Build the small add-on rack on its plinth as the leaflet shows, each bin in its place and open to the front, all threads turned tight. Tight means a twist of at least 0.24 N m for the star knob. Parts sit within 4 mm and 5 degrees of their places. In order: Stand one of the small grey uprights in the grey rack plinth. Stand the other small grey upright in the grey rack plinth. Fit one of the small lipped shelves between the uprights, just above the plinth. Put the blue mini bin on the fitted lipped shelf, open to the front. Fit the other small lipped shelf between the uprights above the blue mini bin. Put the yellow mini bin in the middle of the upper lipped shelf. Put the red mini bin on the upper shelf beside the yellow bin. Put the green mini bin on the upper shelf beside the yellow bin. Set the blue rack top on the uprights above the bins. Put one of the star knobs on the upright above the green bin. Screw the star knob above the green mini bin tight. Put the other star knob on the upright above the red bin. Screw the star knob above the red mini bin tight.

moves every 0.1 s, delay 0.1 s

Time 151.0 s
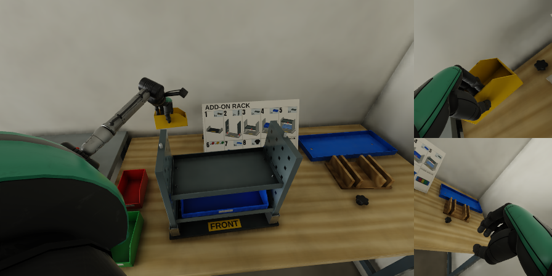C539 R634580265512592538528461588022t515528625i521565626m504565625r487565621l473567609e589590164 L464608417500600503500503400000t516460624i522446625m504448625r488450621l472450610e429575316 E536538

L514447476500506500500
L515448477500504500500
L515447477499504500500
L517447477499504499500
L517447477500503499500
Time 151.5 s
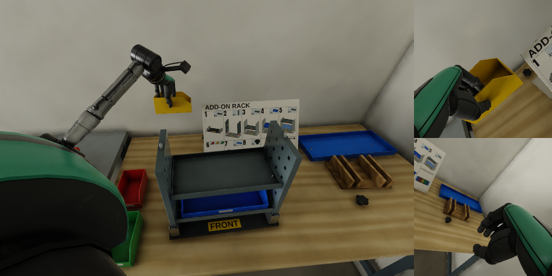C539 R634580265512592538528461588022t515528625i521565626m504565625r487565621l473567609e589590164 L471581405500600503491503400000t516460624i522446625m504448625r488450621l472450610e423569316 E536538

L517452476500503500500
L516458476500503500500
L512468481
L507478487500502500500
L503489493
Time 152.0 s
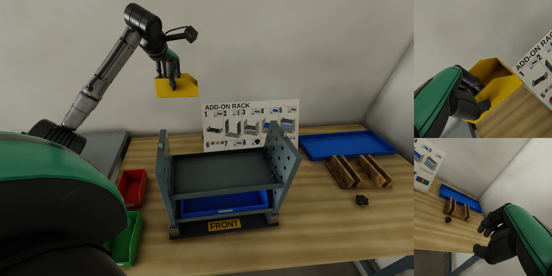C539 R634580265512592538528461588022t515528625i521565626m504565625r487565621l473567609e589590164 L478560394500600504487504401000t516460624i522446625m504448625r488450621l472450610e425564321 E536538

hold
hold
hold
B500499503
B501497511
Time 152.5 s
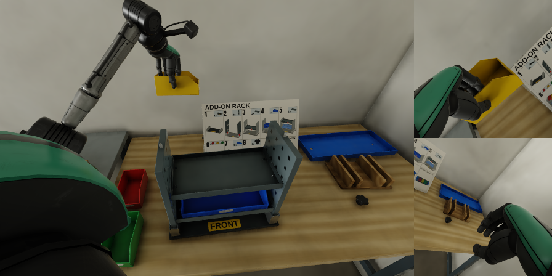C539 R634580265512592538528461588022t515528625i521565626m504565625r487565621l473567609e589590164 L479559393500600503485503401000t516460624i522446625m504448625r488450621l472450610e425563321 E536538

B503494524
B505490537
B506487549
B507484558
B508482567
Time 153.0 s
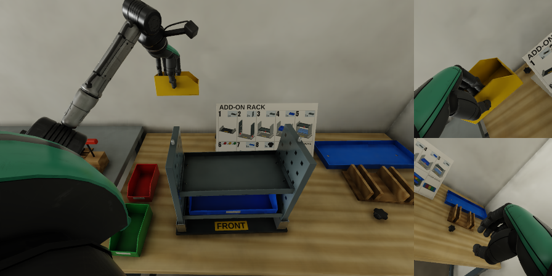C539 R634580265512592538528461588022t515528625i521565626m504565625r487565621l473567609e587590162 L479559393500600503485503401000t516460624i522446625m504448625r488450621l472450610e426563323 E535538

B509480574
B509479579
B510478581
B510478581
B510479579
